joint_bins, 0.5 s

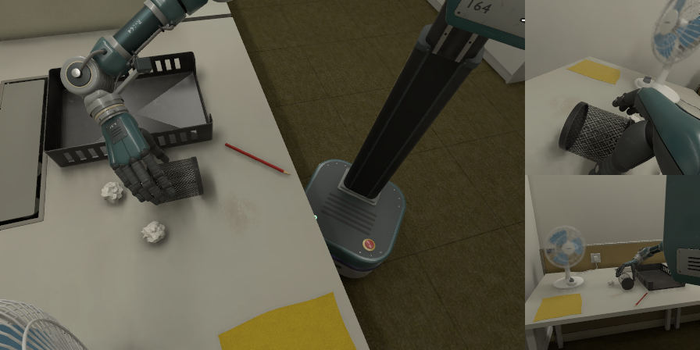R joints 42 61 -61 44 -31 78 96, 495 -406 60, -8 53 -85, 67 66 34, 96, tips 15 -11 123, 21 104 125, 4 105 125, -13 105 122, -28 103 103. Torso joints 696. Camera 726 -104 614, -50 -20 -84, -48 88 7

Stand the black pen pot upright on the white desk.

128 119 127 116 127 130 123 161 128 139 129 128 119 128 128 121 128 128 118 128 129 119 132 128
